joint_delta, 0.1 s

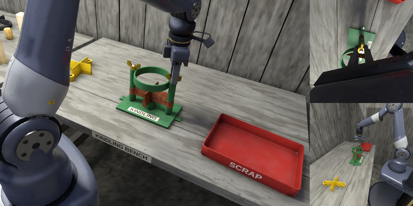R joints -5 30 83 0 67 41, 514 38 940, 0 0 -100, -60 -80 -1, 19. Torso joints 438. Base. Camera 21 -398 1322, 56 58 -60, 76 -64 8

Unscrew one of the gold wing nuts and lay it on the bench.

R500499502500495230481 B500500500
